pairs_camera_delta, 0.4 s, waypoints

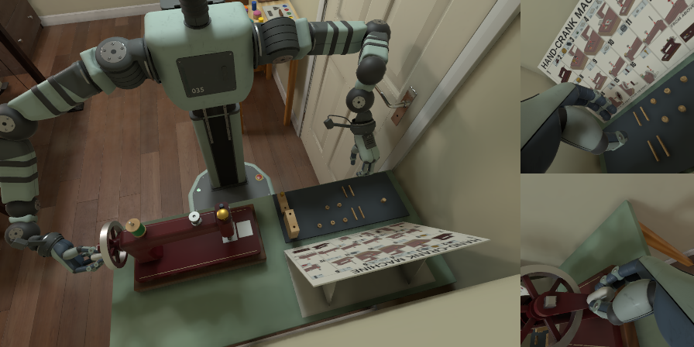R -432 222 712, 98 -19 6, 17 97 17, 11, tips 13 26 104, 19 50 105, 6 50 105, -8 36 47. L 289 -19 790, 1 55 84, -39 -77 51, 26, tips 13 -20 104, 20 -59 105, 5 -59 105, -8 -34 55. Base. Camera 849, 0 -53 -85

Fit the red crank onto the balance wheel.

R: position x=+8 y=-1 z=+1 rotation rx=+0.1 ry=+0.2 rz=-0.2 grip=-11 thumb thumb_x=+2 thumb_y=+18 thumb_z=-7 index index_x=-1 index_y=-10 index_z=-3 middle middle_x=-1 middle_y=-7 middle_z=-3 ring ring_x=+0 ring_y=-1 ring_z=+0 | L: position x=+0 y=+0 z=+0 rotation rx=+0.0 ry=-0.2 rz=+0.5 grip=+1 thumb thumb_x=+0 thumb_y=+0 thumb_z=+0 index index_x=+0 index_y=-1 index_z=+0 middle middle_x=+0 middle_y=+0 middle_z=+0 ring ring_x=+0 ring_y=+0 ring_z=+0 | base forward=+0 left=+0 turn_left=+0.0
